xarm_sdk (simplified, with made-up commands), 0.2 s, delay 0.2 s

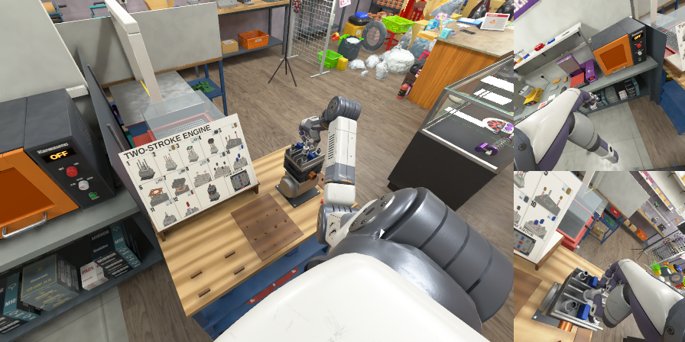R 447 -643 272, -1 -1 -100, 96 -29 -1, 7, tips 18 31 106, 18 63 108, 7 43 74, -10 40 66, -21 39 60. L 395 466 514, 0 -17 -98, -100 -1 0, 96, tips 15 12 123, 21 -106 124, 4 -106 125, -13 -107 122, -28 -104 102. Base. Head -44 47. Camera 107 -56 825, 49 -48 -73, -70 -72 0
right.set_servo_cartesian([447.4, -642.7, 272.2, -179.7, 0.7, 72.9])
right.set_gripper_position(59)
right.move_thumb(17.6, 31.3, 106.4)
right.move_index(18.0, 62.9, 107.7)
right.move_middle(6.6, 43.1, 74.2)
right.move_ring(-9.8, 40.4, 65.5)
right.move_little(-21.4, 38.8, 59.6)
left.set_servo_cartesian([394.6, 466.4, 514.4, -179.9, -10.0, -89.7])
left.set_gripper_position(850)
left.move_thumb(15.0, 12.0, 123.1)
left.move_index(21.1, -105.6, 124.2)
left.move_middle(4.0, -106.2, 125.3)
left.move_ring(-12.6, -106.9, 121.5)
left.move_little(-28.2, -104.4, 102.2)
base.move(0.0, 0.0, 0.0)
head.move(-44.1, 46.9)

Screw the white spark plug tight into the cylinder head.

right.set_servo_cartesian([450.5, -641.6, 272.1, -180.0, -0.2, 124.3])
right.set_gripper_position(62)
right.move_thumb(17.9, 30.7, 106.3)
right.move_index(18.1, 62.9, 107.9)
right.move_middle(6.6, 43.2, 73.7)
right.move_ring(-9.8, 40.2, 65.5)
right.move_little(-21.2, 38.8, 59.7)
left.set_servo_cartesian([395.0, 466.4, 514.2, -180.0, -10.0, -89.7])
base.move(0.0, -0.1, 0.0)
